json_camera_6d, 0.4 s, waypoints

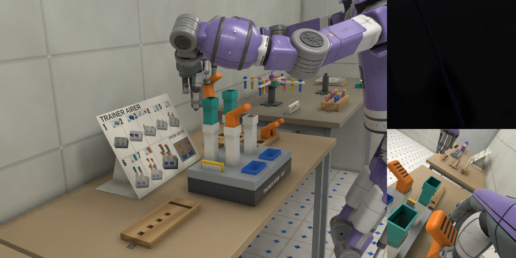R 60 -178 1460, 8 98 18, -53 20 -82, 32, tips 15 23 124, 24 70 125, 6 70 125, -11 43 56. L 8 -69 1095, 4 96 27, -3 27 -96, 20, tips 15 -29 124, 23 -64 126, 6 -64 125, -10 -40 66. Base. Camera 563, -4 -96 -27
{"right": {"position": [0.060, -0.178, 1.460], "rotation": [0.841, 0.026, -0.540, -0.534, 0.197, -0.822], "gripper": 0.032, "thumb": [0.015, 0.023, 0.124], "index": [0.024, 0.070, 0.125], "middle": [0.006, 0.070, 0.125], "ring": [-0.011, 0.043, 0.056]}, "left": {"position": [0.008, -0.069, 1.095], "rotation": [0.999, -0.029, -0.038, -0.029, 0.272, -0.962], "gripper": 0.020, "thumb": [0.015, -0.029, 0.124], "index": [0.023, -0.064, 0.126], "middle": [0.006, -0.064, 0.125], "ring": [-0.010, -0.040, 0.066]}, "base": [0.000, 0.000, 0.000]}

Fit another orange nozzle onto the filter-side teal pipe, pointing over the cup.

{"right": {"position": [0.040, -0.201, 1.345], "rotation": [0.838, 0.008, -0.546, -0.539, 0.172, -0.824], "gripper": 0.018, "thumb": [0.017, 0.050, 0.115], "index": [0.022, 0.056, 0.122], "middle": [0.006, 0.057, 0.120], "ring": [-0.011, 0.043, 0.055]}, "left": {"position": [0.008, -0.069, 1.095], "rotation": [0.999, -0.029, -0.038, -0.029, 0.274, -0.961], "gripper": 0.020, "thumb": [0.015, -0.029, 0.124], "index": [0.023, -0.064, 0.126], "middle": [0.006, -0.065, 0.126], "ring": [-0.010, -0.040, 0.066]}, "base": [0.000, 0.000, 0.000]}
